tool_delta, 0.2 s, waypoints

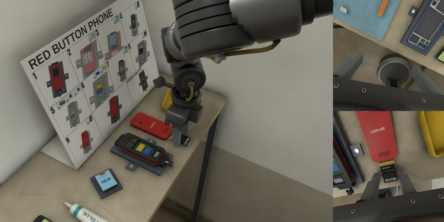R 64 630 575, 0 100 0, 48 0 88, 41. L -183 537 33, 0 100 0, 26 0 96, 110. Base. Camera 654, 3 69 73, 100 -4 0

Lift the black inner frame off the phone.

R509488473500500500500 L500500500 B500500500
